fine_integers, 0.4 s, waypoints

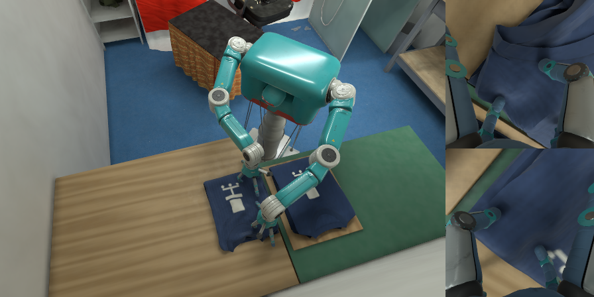R 500 96 21, 8 8 -99, 78 -62 1, 66, tips 0 -40 123, 96 0 108, 0 40 123, -96 0 108. L 647 257 23, 2 2 -100, 77 -63 1, 66, tips 0 40 123, 94 0 110, 0 -39 123, -94 0 110. Base. Camera 971 255 1132, -42 -28 -86, -56 83 0
49979,9582,2078,-27915,-13505,-1666,6621,0,-3986,12307,9626,0,10850,0,3975,12339,-9616,0,10845,64698,25738,2262,-28345,-13422,-452,6606,0,3999,12299,9431,0,11028,0,-3947,12322,-9430,0,11028,0,0,0

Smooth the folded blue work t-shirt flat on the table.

50064,9646,1291,-27941,-13501,-1872,6591,0,-3951,12328,9582,0,10882,0,3986,12333,-9585,0,10851,64708,25680,1465,-28266,-13387,-541,6669,0,3952,12310,9691,0,10788,0,-3922,12306,-9692,0,10787,-7,0,0
